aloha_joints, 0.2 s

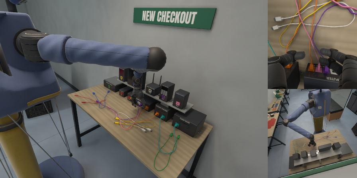R joints 90 54 -115 107 -71 -14 56, 688 -417 89, 5 -14 -99, 8 99 -13, 40, tips 0 -32 159, 15 30 160, -15 30 160. Torso joints 829. Base. Camera -146 -1050 787, 68 58 -45, 67 -74 6
[1.578, 0.947, -2.004, 1.869, -1.236, -0.253, 0.984, 0.26, 0.000, -0.032, 0.159, 0.015, 0.030, 0.160, -0.015, 0.030, 0.160, 0.829, 0.000, 0.000, 0.000]

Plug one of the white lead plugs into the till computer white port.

[1.574, 1.071, -1.990, 1.852, -1.193, -0.182, 0.958, 0.26, 0.000, -0.032, 0.159, 0.015, 0.030, 0.160, -0.015, 0.030, 0.160, 0.830, 0.000, 0.000, 0.000]
